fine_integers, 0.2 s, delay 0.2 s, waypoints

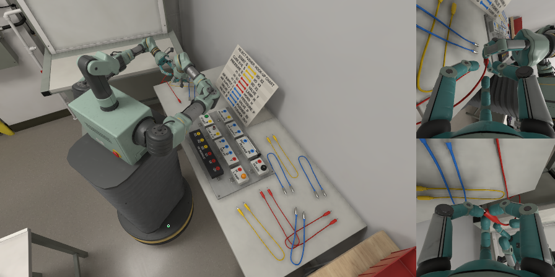R 581 145 86, 26 38 -89, -22 92 33, 10, tips 0 -12 131, 14 7 131, -10 5 131. L 586 204 118, -16 -91 -38, 11 -40 91, 29, tips 0 23 147, 19 -11 147, -19 -11 147. Base. Camera -249 -639 1044, 47 32 -82, 57 -82 0
58121,14538,8644,-2462,27810,5282,1027,0,-1243,13067,1400,699,13144,-991,546,13079,58600,20367,11793,19727,48,-2317,2868,0,2262,14678,1948,-1124,14682,-1901,-1090,14684,0,0,0

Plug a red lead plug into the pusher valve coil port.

58024,14546,8669,-2461,27809,5284,0,0,-891,12855,342,-13,12432,-471,753,12867,57932,18693,10793,19739,62,-2317,2858,0,2239,14708,1935,-1109,14614,-1961,-1142,14613,-3,11,5
